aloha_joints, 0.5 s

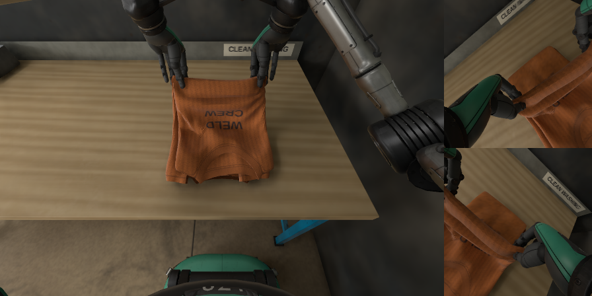R joints 77 21 -43 79 55 -104 32, 576 -97 190, -38 6 -92, 91 16 -37, 5, tips 9 37 124, 21 54 127, 5 60 125, -13 52 122, -28 51 109. L joints 118 36 -106 83 101 -71 44, 570 112 190, -38 -11 -92, -93 10 37, 4, tips 19 -38 124, 22 -56 127, 5 -58 124, -12 -52 120, -28 -51 109. Torso joints 221. Base. Head 0 45. Camera 143 0 462, 60 0 -80, 0 -100 0
[2.056, 0.621, -1.854, 1.448, 1.767, -1.237, 0.764, 0.04, 0.019, -0.038, 0.124, 0.022, -0.056, 0.127, 0.005, -0.058, 0.124, -0.012, -0.052, 0.120, -0.028, -0.051, 0.109, 1.335, 0.367, -0.747, 1.379, 0.960, -1.824, 0.565, 0.05, 0.009, 0.037, 0.124, 0.021, 0.054, 0.127, 0.005, 0.060, 0.125, -0.013, 0.052, 0.122, -0.028, 0.051, 0.109, 0.221, 0.000, 0.000, 0.000, 0.001, 0.781]

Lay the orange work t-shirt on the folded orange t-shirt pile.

[2.064, 0.633, -1.854, 1.469, 1.763, -1.237, 0.774, 0.00, 0.020, -0.074, 0.105, 0.018, -0.028, 0.114, 0.005, -0.051, 0.121, -0.012, -0.051, 0.120, -0.028, -0.051, 0.109, 1.333, 0.371, -0.743, 1.395, 0.964, -1.835, 0.574, 0.00, 0.020, 0.075, 0.105, 0.018, 0.030, 0.115, 0.005, 0.049, 0.120, -0.012, 0.047, 0.120, -0.028, 0.051, 0.109, 0.221, 0.044, 0.000, 0.000, 0.001, 0.781]
